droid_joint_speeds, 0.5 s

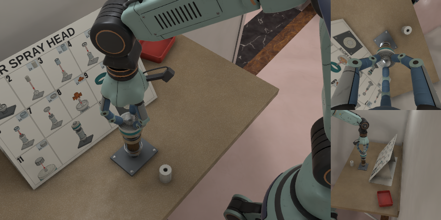R joints -16 4 106 -3 60 -86, 396 108 169, 0 -1 -100, -22 97 0, 30, tips 0 -23 147, 20 11 146, -20 11 147. Torso joints 214. Base. Camera 105 475 790, 29 -54 -79, -88 -48 0

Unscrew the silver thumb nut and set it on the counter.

[0.01, -0.01, 0.01, 0.01, -0.01, 2.23, 0.79, 0.000, 0.000, 0.000, 0.000, 0.000, 0.000, 0.000, 0.000, 0.000, 0.000, 0.000, 0.000, 0.000]
